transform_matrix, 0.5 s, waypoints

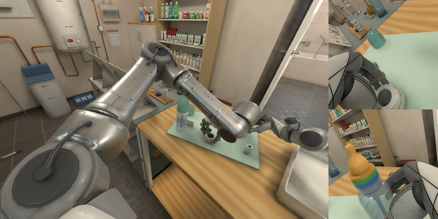R 723 62 79, -13 80 -58, 99 17 2, 49, tips 13 18 134, 25 83 135, 7 84 135, -11 80 131. L 588 170 42, 0 0 -100, -39 -92 0, 45, tips 13 -19 134, 26 -80 135, 7 -80 136, -11 -43 71. Base. Camera 122 57 500, 61 54 -58, 66 -75 0
right matrix: -0.113 0.986 -0.126 0.723 0.571 0.168 0.804 0.062 0.813 0.019 -0.582 0.079; gripper: 0.049; thumb: 0.013 0.018 0.134; index: 0.025 0.083 0.135; middle: 0.007 0.084 0.135; ring: -0.011 0.080 0.131
left matrix: 0.922 -0.386 0.001 0.588 -0.386 -0.922 0.000 0.170 0.001 0.000 -1.000 0.042; gripper: 0.045; thumb: 0.013 -0.019 0.134; index: 0.026 -0.080 0.135; middle: 0.007 -0.080 0.136; ring: -0.011 -0.043 0.071
base: 0.000 0.000 0.000

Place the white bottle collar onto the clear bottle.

right matrix: -0.114 0.986 -0.125 0.724 0.572 0.168 0.803 0.062 0.813 0.020 -0.583 0.077; gripper: 0.034; thumb: 0.012 0.038 0.130; index: 0.024 0.072 0.133; middle: 0.007 0.077 0.134; ring: -0.011 0.077 0.131
left matrix: 0.923 -0.386 0.000 0.588 -0.386 -0.923 -0.001 0.170 0.001 0.001 -1.000 0.044; gripper: 0.028; thumb: 0.017 -0.051 0.125; index: 0.024 -0.061 0.131; middle: 0.006 -0.062 0.130; ring: -0.011 -0.043 0.065
